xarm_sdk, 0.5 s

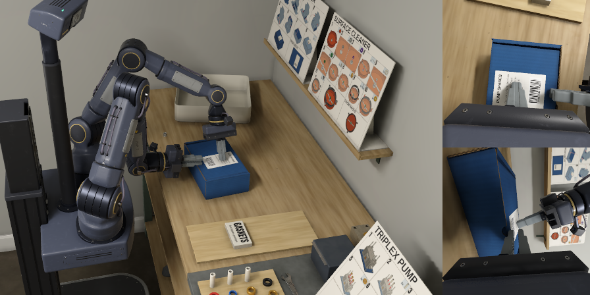R 423 8 953, 99 7 -15, 15 0 99, 9. L 509 9 954, 4 -35 -94, -100 -8 -1, 0. Base. Camera -1 -1622 2102, 25 80 -54, 96 -27 4
right.set_servo_cartesian([422.9, 7.8, 952.9, 98.7, -0.4, 94.0])
right.set_gripper_position(67)
left.set_servo_cartesian([509.3, 8.8, 954.4, -179.1, -20.4, -85.8])
left.set_gripper_position(0)
base.move(0.0, 0.0, 0.0)

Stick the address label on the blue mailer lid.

right.set_servo_cartesian([424.5, 6.3, 951.6, 99.3, -0.3, 94.1])
right.set_gripper_position(78)
left.set_servo_cartesian([460.5, 5.9, 950.8, -180.1, -20.1, -85.7])
left.set_gripper_position(3)
base.move(-0.2, -0.1, 0.0)
